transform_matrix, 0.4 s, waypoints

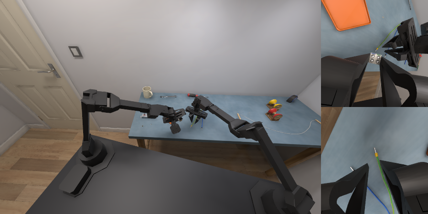R 467 -84 45, -11 -4 -99, 39 92 -8, 23. L 394 22 124, 48 -44 -76, 20 -79 58, 19. Camera -127 21 712, 71 19 -68, 25 -97 0
right matrix: -0.914 0.391 -0.109 0.467 0.397 0.917 -0.042 -0.084 0.084 -0.081 -0.993 0.045; gripper: 0.023
left matrix: 0.854 0.196 0.482 0.394 0.427 -0.793 -0.435 0.022 0.297 0.577 -0.761 0.124; gripper: 0.019

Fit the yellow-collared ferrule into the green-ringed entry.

right matrix: -0.916 0.381 -0.125 0.464 0.389 0.920 -0.052 -0.077 0.095 -0.097 -0.991 0.023
left matrix: 0.854 0.196 0.482 0.394 0.427 -0.793 -0.435 0.022 0.297 0.577 -0.760 0.123; gripper: 0.009
